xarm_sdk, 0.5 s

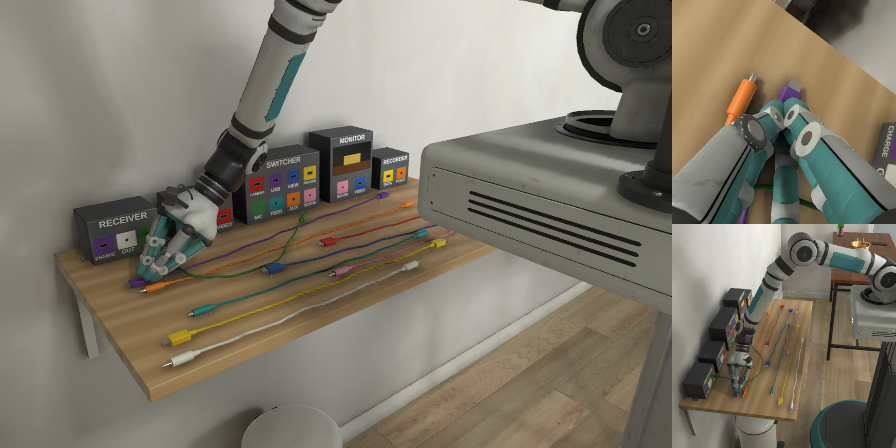R 617 342 943, 3 71 -70, 94 -26 -22, 2, tips 0 -10 151, 11 -3 152, 3 5 150, -5 11 150, -9 -4 152. Base. Camera -161 588 1336, 71 -59 -38, -63 -77 1
arm.set_servo_cartesian([616.7, 342.0, 942.9, -162.7, -42.4, 62.5])
arm.set_gripper_position(11)
arm.move_thumb(0.0, -9.5, 150.8)
arm.move_index(10.6, -3.4, 152.1)
arm.move_middle(2.9, 5.2, 150.1)
arm.move_ring(-4.9, 10.6, 150.4)
arm.move_little(-9.4, -3.7, 151.7)
base.move(0.0, 0.0, 0.0)

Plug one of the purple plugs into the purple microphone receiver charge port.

arm.set_servo_cartesian([617.3, 342.9, 955.9, -162.8, -42.3, 62.6])
arm.set_gripper_position(6)
arm.move_thumb(0.0, 5.3, 141.7)
arm.move_index(-10.6, 3.7, 141.5)
arm.move_middle(-6.3, -9.1, 141.4)
arm.move_ring(6.4, -8.8, 141.6)
arm.move_little(10.8, 3.4, 141.7)
base.move(0.1, 0.1, 0.0)
